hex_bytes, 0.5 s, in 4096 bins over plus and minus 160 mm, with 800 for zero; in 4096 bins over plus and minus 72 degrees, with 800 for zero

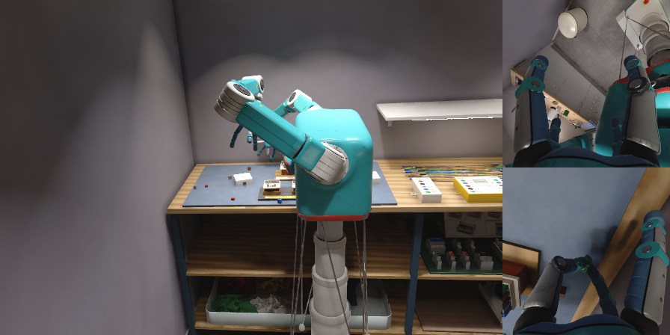R 62 801 2143, 1 100 -1, 55 0 83, 4, tips 0 -8 121, 92 0 112, 0 9 123, -92 0 112. L -26 438 1320, -6 87 -49, 10 50 86, 126, tips 0 73 123, 73 0 123, 0 -73 123, -73 0 123. Base. Camera 864, -3 37 93, 100 7 0

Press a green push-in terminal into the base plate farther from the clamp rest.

5823395AF800801A55FFF8007FE8117AC80083A80080080086C800842800800800800800800000800800800800800800800800800800800800800800800
